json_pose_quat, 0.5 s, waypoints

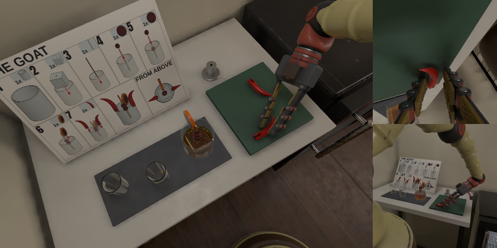R 576 34 27, -57 53 -63, -81 -50 31, 29. Camera 366 274 610, 41 -3 -91, -21 -97 -7
{"arm": {"position": [0.576, 0.034, 0.027], "rotation": [0.072, -0.754, 0.496, 0.424], "gripper": 0.029}}

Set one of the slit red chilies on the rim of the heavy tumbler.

{"arm": {"position": [0.576, 0.034, 0.026], "rotation": [0.071, -0.754, 0.497, 0.424], "gripper": 0.010}}
